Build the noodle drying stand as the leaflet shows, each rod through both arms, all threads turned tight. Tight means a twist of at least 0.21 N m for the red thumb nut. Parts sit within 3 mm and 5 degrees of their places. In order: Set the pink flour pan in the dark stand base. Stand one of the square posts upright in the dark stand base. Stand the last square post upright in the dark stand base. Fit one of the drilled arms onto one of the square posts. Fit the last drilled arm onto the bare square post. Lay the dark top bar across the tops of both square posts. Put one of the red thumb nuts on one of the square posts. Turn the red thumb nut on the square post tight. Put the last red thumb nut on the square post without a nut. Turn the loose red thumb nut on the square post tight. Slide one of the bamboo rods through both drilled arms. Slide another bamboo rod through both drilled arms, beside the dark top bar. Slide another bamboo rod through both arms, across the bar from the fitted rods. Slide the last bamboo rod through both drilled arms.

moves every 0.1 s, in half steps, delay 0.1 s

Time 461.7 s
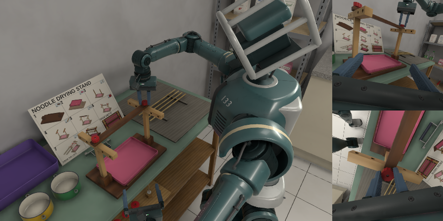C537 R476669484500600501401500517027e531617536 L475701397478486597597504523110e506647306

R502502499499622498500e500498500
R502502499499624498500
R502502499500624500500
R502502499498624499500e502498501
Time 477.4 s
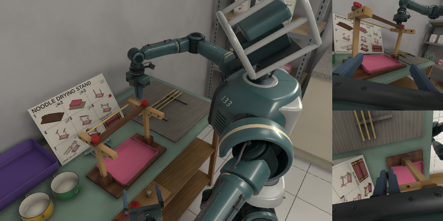C537 R467677509500600501580501440006e536620540 L475701397478486597597504523110e506647306

hold
R491500490
R484500477
R478500471
R479500475
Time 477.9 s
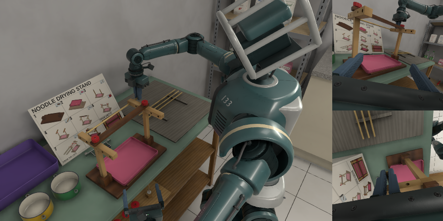C537 R466677507500600500580500440006e534620538 L475701397478486597597504523110e506647306

R484500479
R490500486
R494500493
hold
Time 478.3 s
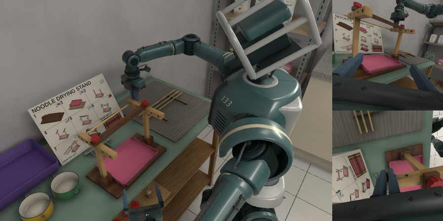C537 R463677502500600501580501440006e530620536 L475701397478486597597504523110e506647306

hold
R499500498501500502514
hold
hold
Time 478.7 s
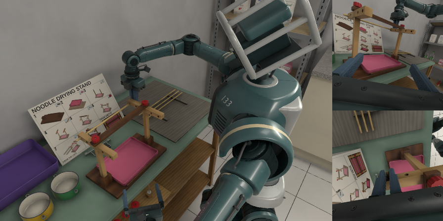C537 R462677502499600501580501440014e530620535 L475701397478486597597504523110e506647306

hold
hold
hold
R516482521
R534466545
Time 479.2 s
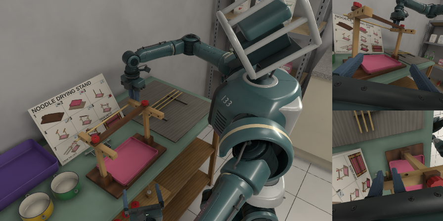C537 R462677502499600501580501440020e530620535 L475701397478486597597504523110e506647306

R554468573
R565482590
R568502600500500500500e591496538
R568518602
